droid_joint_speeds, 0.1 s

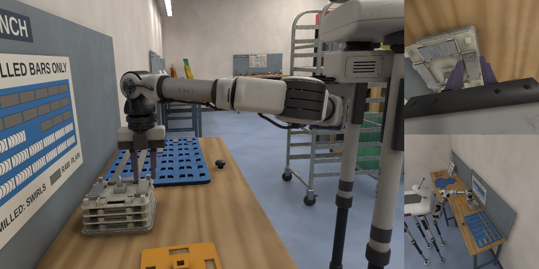R joints -74 102 87 88 78 94 61, 729 270 105, 0 1 -100, -97 -25 -1, 32. Torso joints 577. Base. Camera 462 926 377, 17 -95 -24, -99 -17 -3

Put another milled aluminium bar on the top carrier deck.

[0.18, 0.05, -0.03, 0.37, -0.07, -0.05, -0.56, 0.71, 0.000, 0.000, 0.000, 0.00]
